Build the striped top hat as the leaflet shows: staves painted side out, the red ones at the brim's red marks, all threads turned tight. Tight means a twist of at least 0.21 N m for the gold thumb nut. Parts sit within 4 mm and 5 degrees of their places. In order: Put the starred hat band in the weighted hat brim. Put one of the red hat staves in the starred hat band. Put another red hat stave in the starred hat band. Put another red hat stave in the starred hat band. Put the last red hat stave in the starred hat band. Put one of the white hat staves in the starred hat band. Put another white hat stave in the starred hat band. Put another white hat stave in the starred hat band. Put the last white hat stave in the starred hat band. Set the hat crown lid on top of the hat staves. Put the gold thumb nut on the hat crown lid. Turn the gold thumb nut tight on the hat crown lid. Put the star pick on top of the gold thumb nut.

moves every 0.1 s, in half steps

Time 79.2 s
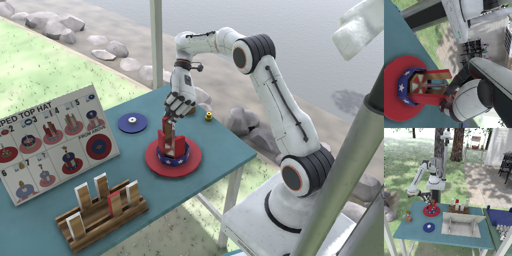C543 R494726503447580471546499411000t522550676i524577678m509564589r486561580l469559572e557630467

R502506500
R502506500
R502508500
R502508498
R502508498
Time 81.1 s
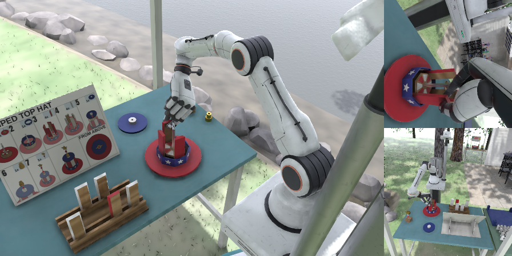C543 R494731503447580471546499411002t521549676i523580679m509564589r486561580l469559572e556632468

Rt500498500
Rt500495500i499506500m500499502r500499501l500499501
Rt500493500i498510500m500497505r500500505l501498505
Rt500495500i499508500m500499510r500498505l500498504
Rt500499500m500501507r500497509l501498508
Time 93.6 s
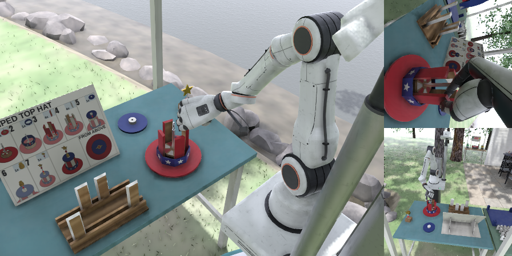C543 R510731498470579553412497453000t521552676i523580678m509564589r486561580l469559572e583595427

Rt501506498i501494498
Rt500499500i500501500
Rt500499500
Rt500499500i500502500
Rt500498500i499502500
Rt500496500i499505500m500500501r500500501l500500501
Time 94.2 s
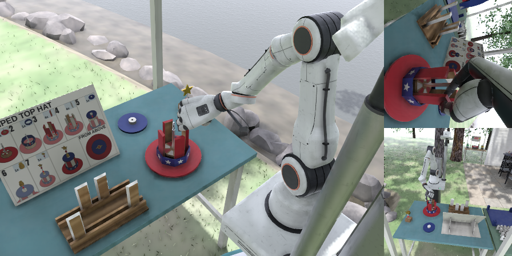C543 R510731498470579553412497453002t521550676i523582678m509564589r486561580l469559572e583595427

Rt500493500i499507500m500500503r500500504l500499502
Rt500495500m500498510r500499506l501497507
Rm499498512r500497510l501498504
R500496498m499499507l501498507
R500478498m499501505r500500504l501499506
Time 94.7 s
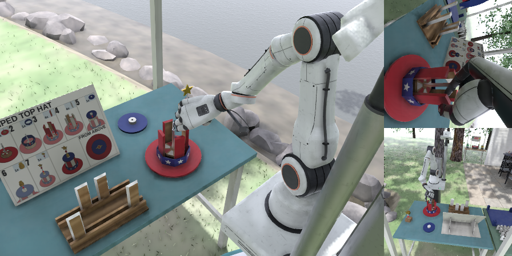C543 R510731498470579553412497453011t521544676i522589678m509562600r486558590l469557578e583595427

R502454500t500499500i499501500m500500503r500500503l501499506
R500436500500504498500t500493500i499506500m500500503l500500503
R498430498501508496500t500491500i499508499m500500503
R487436492501522494500i500507500m499500502r500499502l500500501
R475450483503538492500m499499502
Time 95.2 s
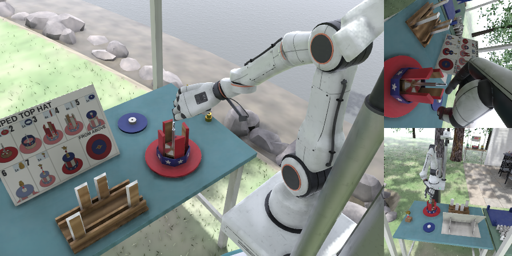C543 R509716497476580556408500461022t521536676i521596678m509563605r486558593l469556584e589591411

R468462476503542492500
R467470468501542494500i500501500
R474478471499534496500
R481484479498522498500
R488488486498512500500
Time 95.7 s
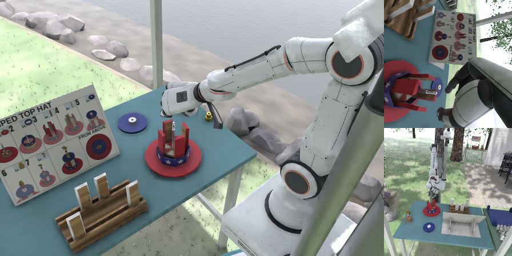C543 R503711491501580560400506494024t521535676i522598678m508562606r486557594l469556585e594591402

R493488491500506500500
R495488493500504500500
R495490495500506500500
R495490497500504502500i501500500
R496488499500502502500
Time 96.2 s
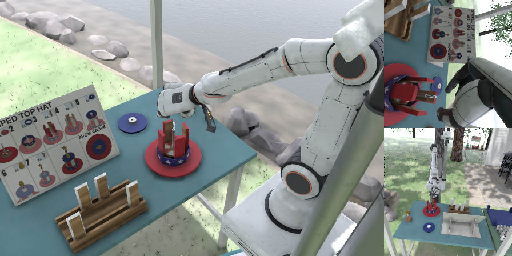C543 R501710489504580559400505500024t521535676i522598678m508562606r486557594l469556585e594591402

R498490498500504500500
R499492494498504498500i499500500
R497492492498504498500
R497490492498506498500
R495490491498508498500
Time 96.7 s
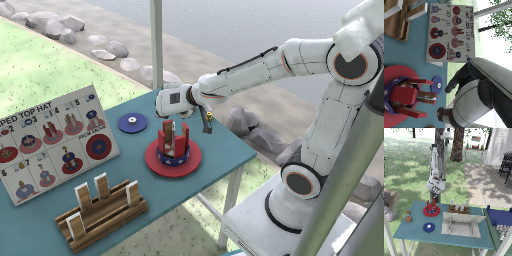C543 R500710488507581559400505505024t521535676i523598678m508562606r486557594l470556585e594591402

R488490488496512501500
R479490479496520501500
R469490468494530501500
R461490455492542503500
R456492448493548505500
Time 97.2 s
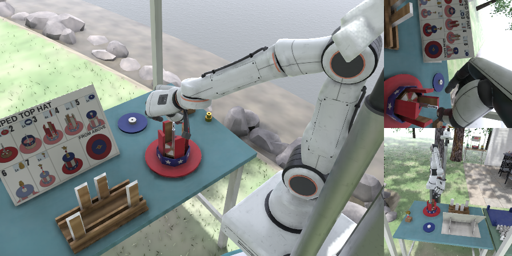C543 R494709480520584551404505529024t521535676i523598678m508562606r486557594l469556585e590591405

R456494448491550507500
R456496448489552510500
R460498449489554510500
R465500451487554510500
R465500452488554512500
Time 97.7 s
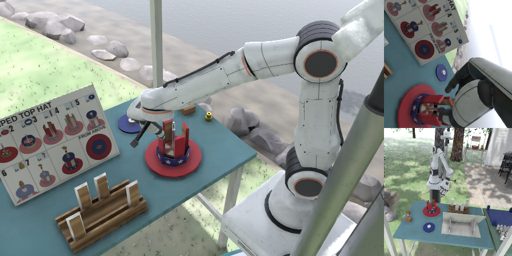C543 R483709464533590528431503572024t521535676i523598678m508562606r486557594l470556585e575593407

R467500456488552514500
R470500460486552514500
R472500462486554514500
R474500461486554512500
R474500461484554512500
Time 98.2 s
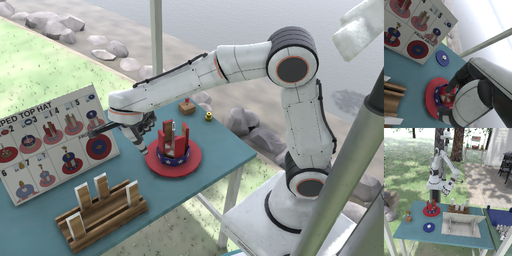C543 R474710450527596500475507597024t521535676i523598678m508562606r486557594l470556585e562597407

R477502465484554512500
R477502465484554512500
R477502465484554512500
R477500465483556510500
R477500465481556509500
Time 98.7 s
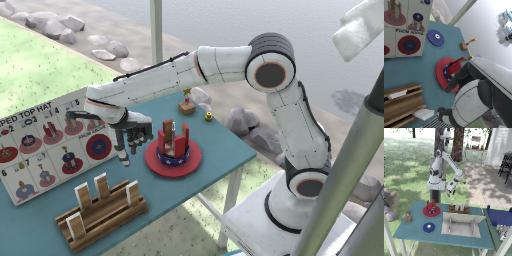C543 R466711438508597476526522594024t521535676i523598678m508562606r486557594l470556585e552601409

R477502465481554507500
R477504465481554507500
R477502467480554505500
R477502465478556503500
R475502465478554501500
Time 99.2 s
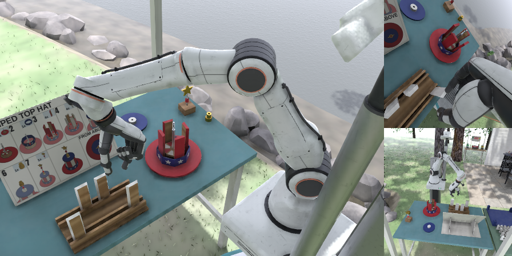C543 R457712426486591461568538563024t521535676i523598678m508562606r486557594l470556585e544606412

R475502465478552501500
R473502466478554499500
R473504464477554497500
R470504462475554495500
R468504462475552494500
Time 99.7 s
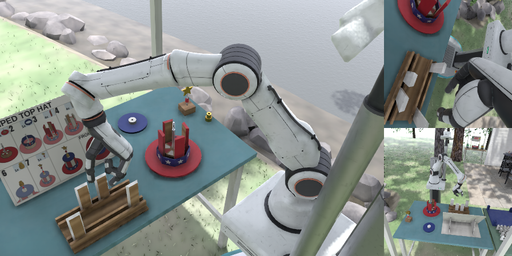C543 R448714415467583456590542513024t521535676i523598678m508562606r486557594l470556585e537612415

R468504462475552492500
R466506462475552492500
R466506462474552490500
R467508464474550488500
R465510467474550488500
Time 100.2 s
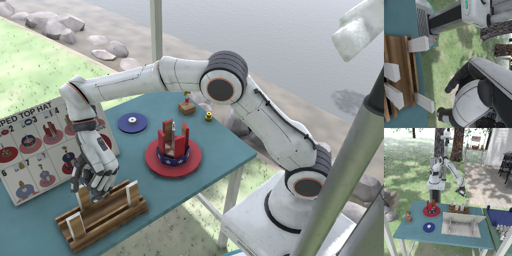C543 R437716404456579457587527459024t521535676i523598678m508562606r486557594l470556585e531619418

R465514469476550485500
R472518472477548483500
R477520479477544483500
R486524490482534486500
R495532497491520493500
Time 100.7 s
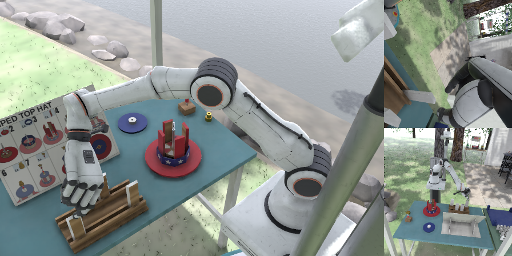C543 R429722396453580461565501424024t521535676i523598678m508562606r486557594l470556585e526625421

R500526500496508501500
R503512504
hold
hold
hold
